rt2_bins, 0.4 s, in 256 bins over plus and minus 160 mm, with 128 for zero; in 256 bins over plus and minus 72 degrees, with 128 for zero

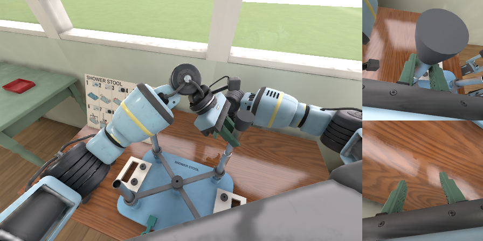R 520 -304 110, 0 -2 -100, -10 99 -2, 60. L 355 -217 332, -50 -58 -64, -76 65 1, 24. Base. Camera 172 -19 651, 65 -16 -74, -24 -97 0

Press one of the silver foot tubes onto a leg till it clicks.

0 128 128 128 128 128 128 117 128 128 105 128 128 128 255 128 128 128
